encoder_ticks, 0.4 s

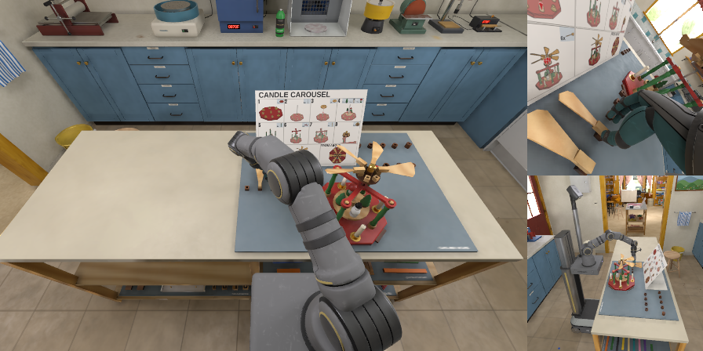R joints -25 57 3 67 -35 80 130, 523 123 58, -4 -1 -100, 0 -100 1, 21, tips 12 22 104, 20 56 105, 6 56 105. Torso joints 576. Base. Head 0 52. Camera 15 160 722, 62 0 -78, 0 -100 0
1769,2695,2088,2814,1647,2953,3527,21,12,22,104,20,56,105,6,56,105,576,0,0,2048,2049,2635

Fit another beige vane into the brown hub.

1769,2731,2084,2797,1648,2935,3537,10,13,28,104,20,49,105,6,50,105,576,0,0,2048,2048,2635
